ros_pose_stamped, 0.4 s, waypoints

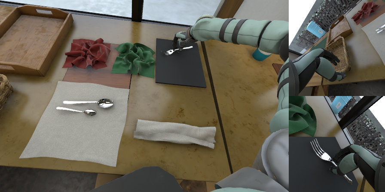R 642 -443 25, 0 -4 -100, 100 0 0, 22, tips 13 22 104, 18 56 105, 3 57 105. L 419 348 143, 0 0 -100, -100 -1 0, 34, tips 13 -16 104, 18 -63 105, 3 -62 105. Base. Head -23 46. Camera 192 -32 498, 44 -27 -85, -38 -92 10
right_pose: {position: {x: 0.6417, y: -0.4430, z: 0.0252}, orientation: {x: 0.706, y: 0.708, z: -0.014, w: 0.013}}
right_gripper: {position: 0.0217}
right_thumb: {thumb_x: 0.0130, thumb_y: 0.0222, thumb_z: 0.1042}
right_index: {index_x: 0.0178, index_y: 0.0564, index_z: 0.1055}
right_middle: {middle_x: 0.0034, middle_y: 0.0566, middle_z: 0.1052}
left_pose: {position: {x: 0.4190, y: 0.3483, z: 0.1428}, orientation: {x: -0.711, y: 0.704, z: 0.001, w: 0.000}}
left_gripper: {position: 0.0340}
left_thumb: {thumb_x: 0.0129, thumb_y: -0.0160, thumb_z: 0.1040}
left_index: {index_x: 0.0179, index_y: -0.0628, index_z: 0.1054}
left_middle: {middle_x: 0.0034, middle_y: -0.0624, middle_z: 0.1052}
base: {forward: 0.0000, left: 0.0000, turn_left: 0.000}
head: {pan: -0.399, tilt: 0.800}

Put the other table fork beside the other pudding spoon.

right_pose: {position: {x: 0.6423, y: -0.4419, z: 0.0225}, orientation: {x: 0.706, y: 0.708, z: -0.011, w: 0.011}}
right_gripper: {position: 0.0220}
right_thumb: {thumb_x: 0.0129, thumb_y: 0.0220, thumb_z: 0.1043}
right_index: {index_x: 0.0178, index_y: 0.0565, index_z: 0.1054}
right_middle: {middle_x: 0.0037, middle_y: 0.0571, middle_z: 0.1051}
left_pose: {position: {x: 0.4190, y: 0.3484, z: 0.1428}, orientation: {x: -0.711, y: 0.704, z: 0.000, w: 0.001}}
left_gripper: {position: 0.0339}
left_thumb: {thumb_x: 0.0130, thumb_y: -0.0167, thumb_z: 0.1040}
left_index: {index_x: 0.0179, index_y: -0.0621, index_z: 0.1053}
left_middle: {middle_x: 0.0035, middle_y: -0.0621, middle_z: 0.1051}
base: {forward: 0.0001, left: 0.0001, turn_left: 0.000}
head: {pan: -0.382, tilt: 0.805}
